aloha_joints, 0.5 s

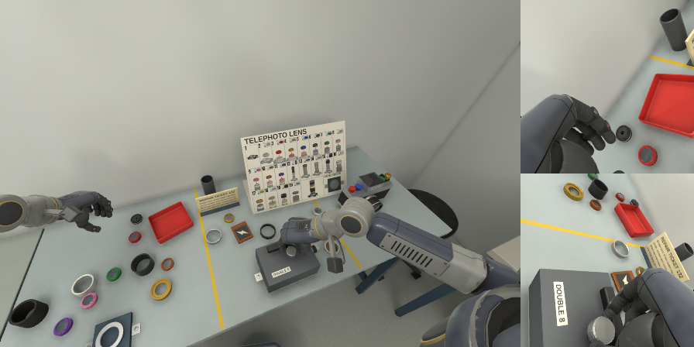R joints 72 61 -107 113 72 -53 -26, 373 -129 111, 0 0 -100, 40 92 0, 13, tips 15 28 124, 15 66 125, 7 45 63, -10 43 55, -22 42 51. L joints 87 74 -88 97 75 -56 0, 482 397 192, 1 0 -100, -99 17 -1, 31, tips 15 -24 124, 21 -69 125, 4 -70 125, -12 -70 122, -28 -72 110. Torso joints 688. Base. Camera 114 -8 702, 70 -8 -71, -11 -99 0
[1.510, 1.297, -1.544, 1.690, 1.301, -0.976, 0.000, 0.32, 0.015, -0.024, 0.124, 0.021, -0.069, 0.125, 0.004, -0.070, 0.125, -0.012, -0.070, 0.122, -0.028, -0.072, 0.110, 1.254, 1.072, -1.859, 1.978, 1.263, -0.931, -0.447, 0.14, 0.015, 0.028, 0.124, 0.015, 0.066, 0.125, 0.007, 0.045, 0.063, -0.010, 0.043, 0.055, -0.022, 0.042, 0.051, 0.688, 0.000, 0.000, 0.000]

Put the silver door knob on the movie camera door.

[1.510, 1.297, -1.544, 1.690, 1.301, -0.976, 0.000, 0.32, 0.015, -0.023, 0.125, 0.021, -0.070, 0.125, 0.004, -0.071, 0.125, -0.012, -0.070, 0.122, -0.028, -0.072, 0.110, 1.261, 1.049, -1.890, 1.957, 1.241, -0.910, -0.463, 0.00, 0.016, 0.040, 0.121, 0.017, 0.054, 0.122, 0.007, 0.045, 0.062, -0.010, 0.044, 0.055, -0.021, 0.041, 0.051, 0.688, 0.000, 0.000, 0.000]
